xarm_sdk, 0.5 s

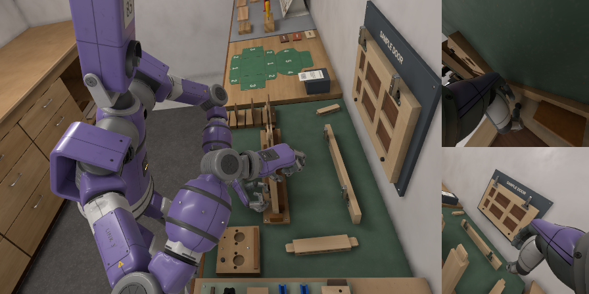R 488 -118 326, 31 21 -93, 83 41 37, 38, tips 15 20 124, 24 73 126, 6 73 125, -10 40 66. L 428 17 45, 99 0 -11, 7 83 55, 11, tips 17 -28 106, 17 -66 108, 6 -43 74, -10 -40 66. Base. Camera 464 -635 908, -18 72 -67, 98 7 -19
right.set_servo_cartesian([488.1, -118.1, 325.8, 158.5, -2.7, 117.3])
right.set_gripper_position(333)
right.move_thumb(15.1, 20.4, 124.4)
right.move_index(23.9, 73.3, 125.5)
right.move_middle(6.3, 72.7, 125.3)
right.move_ring(-10.0, 40.2, 66.0)
left.set_servo_cartesian([428.4, 17.2, 45.0, 101.6, 55.6, 99.3])
left.set_gripper_position(100)
left.move_thumb(17.1, -28.1, 106.4)
left.move_index(17.3, -65.7, 107.9)
left.move_middle(6.3, -43.1, 73.6)
left.move_ring(-9.8, -40.2, 65.8)
base.move(0.0, 0.0, 0.0)

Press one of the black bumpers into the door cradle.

right.set_gripper_position(332)
right.move_thumb(15.1, 20.8, 124.2)
right.move_middle(6.3, 72.8, 125.3)
right.move_ring(-9.9, 40.2, 66.1)
left.set_servo_cartesian([421.0, 17.5, 45.1, 101.6, 55.6, 99.4])
left.set_gripper_position(68)
left.move_thumb(17.1, -32.1, 106.4)
left.move_index(17.3, -61.7, 107.9)
left.move_middle(6.3, -43.4, 73.6)
left.move_ring(-9.8, -40.2, 66.0)
base.move(-0.1, 0.3, 0.0)
